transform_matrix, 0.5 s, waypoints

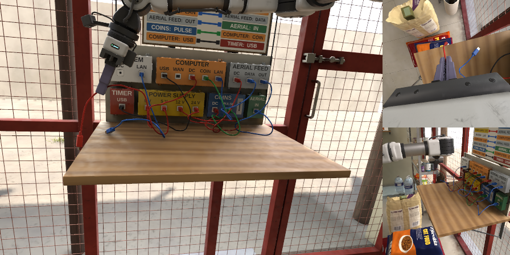R 820 77 153, 22 29 -93, 81 -59 1, 3. Base. Camera 254 361 231, 65 -71 -26, -72 -69 7
matrix: 0.547 0.807 0.222 0.820 0.754 -0.590 0.290 0.077 0.365 0.009 -0.931 0.153; gripper: 0.003
base: 0.000 0.000 0.000

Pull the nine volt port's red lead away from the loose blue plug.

matrix: 0.747 0.443 0.495 0.652 0.363 -0.896 0.254 0.017 0.556 -0.010 -0.831 0.057; gripper: 0.000
